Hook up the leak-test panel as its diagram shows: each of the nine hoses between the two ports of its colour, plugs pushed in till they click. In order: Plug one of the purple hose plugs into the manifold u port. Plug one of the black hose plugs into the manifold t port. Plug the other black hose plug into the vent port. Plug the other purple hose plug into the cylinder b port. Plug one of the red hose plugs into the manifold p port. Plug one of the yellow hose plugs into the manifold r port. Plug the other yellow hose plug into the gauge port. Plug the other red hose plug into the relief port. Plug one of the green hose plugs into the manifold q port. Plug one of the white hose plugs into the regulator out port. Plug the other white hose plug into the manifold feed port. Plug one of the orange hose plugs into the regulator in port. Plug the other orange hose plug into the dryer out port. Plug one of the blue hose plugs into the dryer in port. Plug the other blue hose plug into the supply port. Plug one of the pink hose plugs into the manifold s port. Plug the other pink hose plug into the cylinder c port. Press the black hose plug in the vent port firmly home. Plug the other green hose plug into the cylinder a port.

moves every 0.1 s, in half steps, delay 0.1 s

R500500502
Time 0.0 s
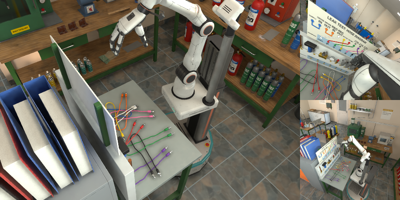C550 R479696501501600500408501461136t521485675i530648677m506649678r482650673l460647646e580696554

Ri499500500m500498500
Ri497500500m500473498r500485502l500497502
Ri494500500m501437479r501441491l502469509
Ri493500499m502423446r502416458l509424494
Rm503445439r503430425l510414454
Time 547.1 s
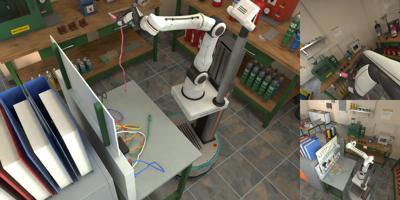C550 R457689555413544522525500597000t523556656i526575658m509564589r486561579l469559572e595696552

hold
hold
hold
hold
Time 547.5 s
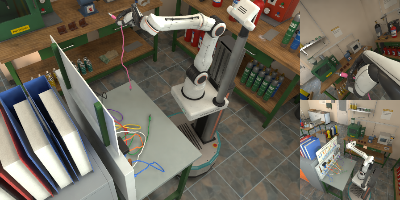C550 R457689555413544522525500597000t523556656i526575658m509564589r486561579l469559572e595696552

hold
hold
hold
hold
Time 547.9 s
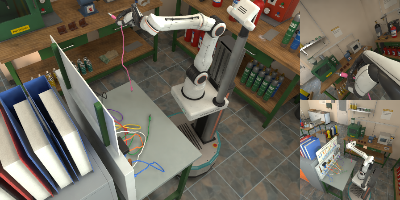C550 R457689555413544522525500597000t523556656i526575658m509564589r486561579l469559572e595696552

hold
hold
hold
hold
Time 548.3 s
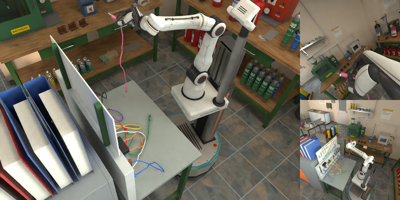C550 R457689555413544522525500597000t523556656i526575658m509564589r486561579l469559572e595696552

hold
hold
hold
hold
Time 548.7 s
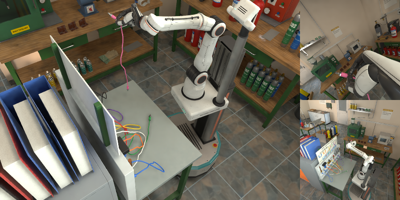C550 R457689555413544522525500597000t523556656i526575658m509564589r486561579l469559572e595696552

hold
hold
hold
hold
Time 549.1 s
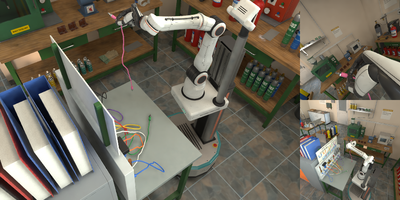C550 R457689555413544522525500597000t523556656i526575658m509564589r486561579l469559572e595696552

hold
hold
hold
hold
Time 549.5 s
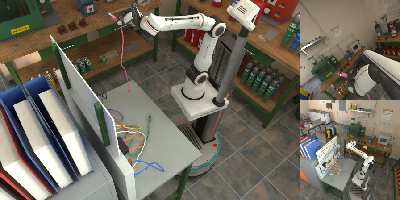C550 R457689555413544522525500597000t523556656i526575658m509564589r486561579l469559572e595696552

hold
R500502500
R500520498
R501542494
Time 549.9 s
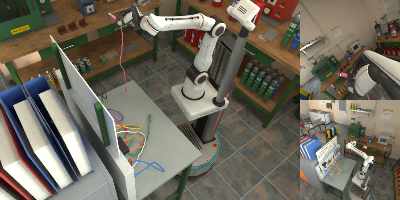C550 R457690555413544522525500597000t523556656i526575658m509564589r486561579l469559572e595696552

R508558489501496496500
R518566486501492490500
R530564488498484484500
R538560489493478479500
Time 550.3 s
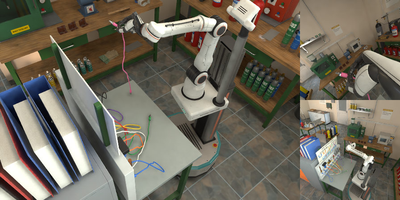C550 R458702552414547520522498598000t523556656i526575658m509564589r486561579l469559572e599696554

R538552491491474479500
R531546492489472478500
R527542493486472480500
R525540491484472482500
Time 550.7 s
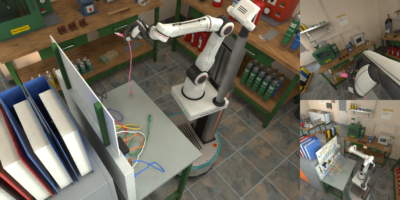C550 R466715549420560502503502600000t523556656i526575658m509564589r486561579l469559572e611700559

R523542491486472486500
R522546489486470486500
R518548486485470490500
R512550485485472494500
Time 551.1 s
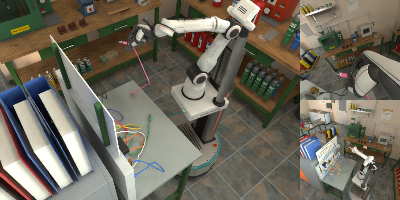C550 R472725545429567478482513598000t523556656i526575658m509564589r486561579l469559572e622704558

R508552485484476496500
R502554482484476498500
R496554481484478502500
R490554481485480504500
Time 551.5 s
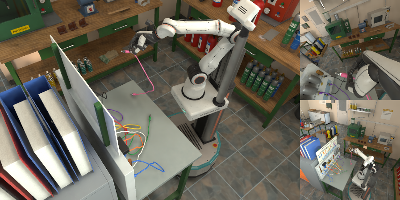C550 R474737540438565456464526590000t523556656i526575658m509564589r486561579l469559572e630708552

R482554480485482504500
R475554479485484506500
R467556476485486508500
R461556475485490508500
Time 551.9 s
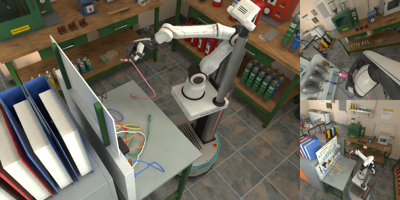C550 R470749534443557441451534580000t523556656i526575658m509564589r486561579l469559572e630708546

R455556474487492506500
R451554471489492507500
R444556468491494507500
R438560466495496507500
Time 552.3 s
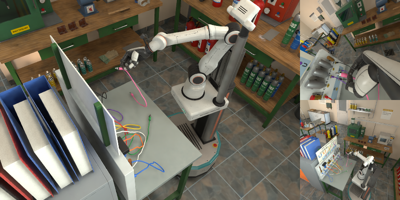C550 R461760527445548431443539572000t523556656i526574658m509564589r486561579l469559572e620702545

R432560461503496508500
R429560458513494510500
R420568449525490511500
R417578443534488517500
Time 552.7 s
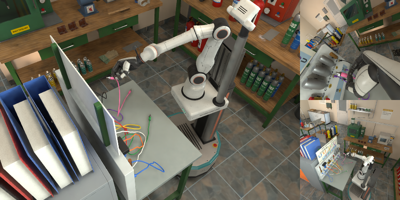C550 R447773518446546430437533570000t523556656i526574658m509564589r486561579l469559572e600696547

R439580444530490516500
R476572454523496513500
R506560467515504508500
R527548479508510501500
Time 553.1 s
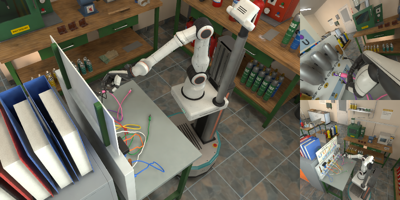C550 R434790507446556437429511570000t523557656i526575658m509564589r486561579l469559572e577695544

R542542487506512499500t503516491i503485490
R551540493509510495500t503513493i503487492
R559538496511510493500t503515492i503486491
R563540498511510491500t502516491i501484490
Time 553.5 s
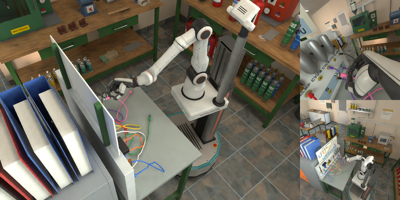C550 R442801504442560446435506576000t525557656i529574658m509564589r486561579l469559572e576695543

R559544496514510488500t502517490
R545544492516510486500i504484489
R523558481516508482500
R494570467517508480500
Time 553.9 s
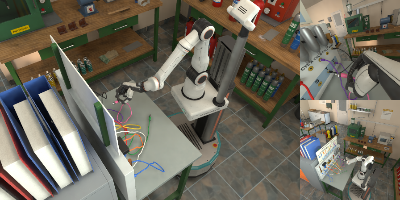C550 R455810505442570458443502582000t523557656i526575658m509564589r486561579l469559572e577695542

R471572458512504485500
R460566454507500491500
R455554458
R453540462
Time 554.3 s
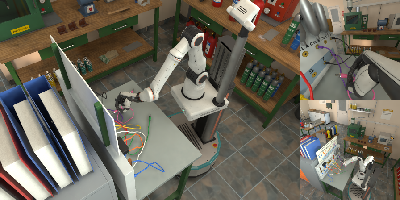C550 R451826497449580468446500584000t523557656i526575658m509564589r486561579l469559572e561700530

R454528466
R456520468
R458514468
R459510471
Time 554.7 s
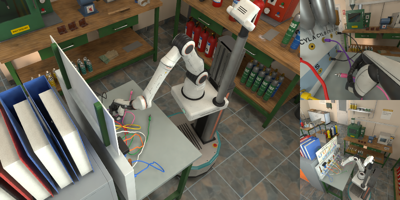C550 R441834489450580468446500584000t523557656i526575658m509564589r486561579l469559572e549706522

R459508472
R461508473
R465508475
R468506480
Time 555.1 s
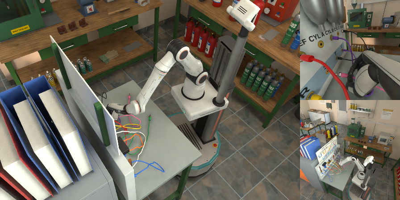C550 R431837482450580468446500584000t523557656i526575658m509564589r486561579l469559572e542711517

R481502489
R496500497500500500500
Rt503516491i503485490
Rt502511494i502489493
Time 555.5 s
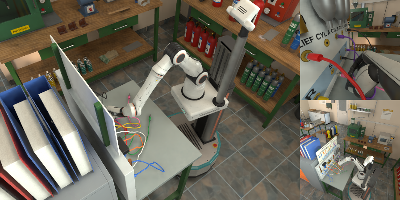C550 R427838479450580468446500584000t523557656i526575658m509564589r486561579l469559572e539714515

Rt502509495i502491495
hold
Rt502509495
hold
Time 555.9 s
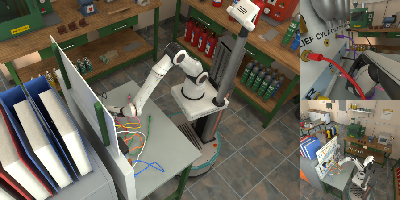C550 R427838479450580468446500584000t524556656i527575658m509564589r486561579l469559572e539714514

hold
hold
R500496502
hold
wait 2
